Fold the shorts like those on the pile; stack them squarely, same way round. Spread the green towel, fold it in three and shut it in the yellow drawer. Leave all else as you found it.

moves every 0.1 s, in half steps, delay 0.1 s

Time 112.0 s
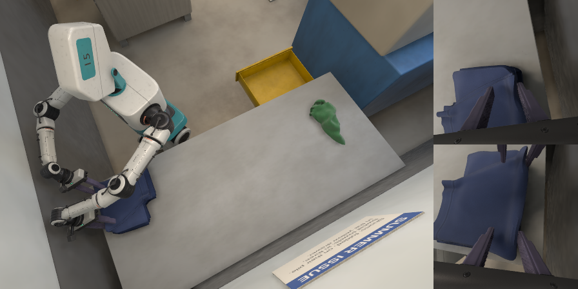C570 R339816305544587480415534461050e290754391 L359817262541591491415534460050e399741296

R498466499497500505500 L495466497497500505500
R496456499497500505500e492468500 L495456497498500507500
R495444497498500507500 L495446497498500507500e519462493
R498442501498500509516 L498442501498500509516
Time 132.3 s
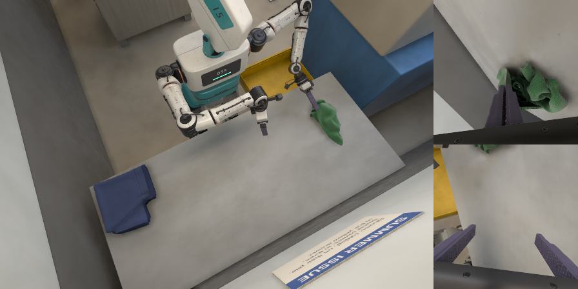C570 R555775382524597501504501400128e469720355 L641812419554547430512578562003e607735526

L485460498
L486464495
L489468497
L491476498
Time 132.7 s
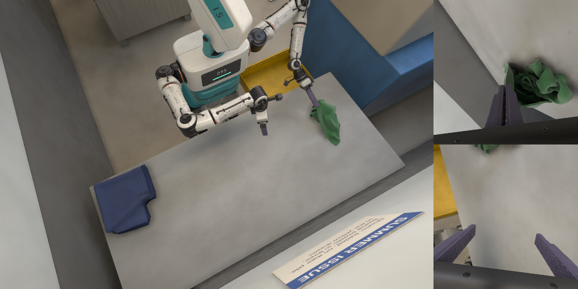C570 R555775382524597501504501400128e469720355 L638804418554547430512578562003e604732529

L494482500
hold
hold
hold
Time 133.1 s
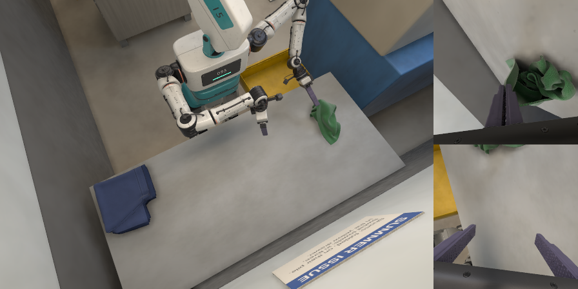C570 R555775382524597501504501400128e469720355 L637800418554547430512578562003e602730530

hold
hold
hold
R491498496499500498500 L497488497497500503500
R479496491500498494500 L494476493495502505500
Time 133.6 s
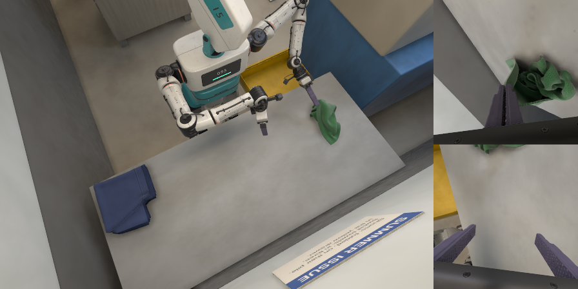C570 R555775382525597501504501400128e469720355 L637800418554547430512578562003e602730530

R467494484501496489500 L492462492492502508500
R456492477503496487500 L489452490490502511500
R447490473502496485500 L488440487487502512500
R440488470501496481500 L485432483485502514500
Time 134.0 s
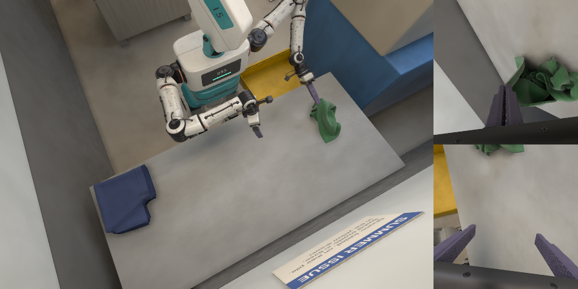C570 R547774378533594503506501400128e458722351 L635791416549546426507582556003e599728533

R436488470501496481500 L486428485485502514500e475478515
R436488470501494481500 L486428485485502514500
R438488471502494483500 L486428485483502515500
R438488469502494483500 L485428483484502517500
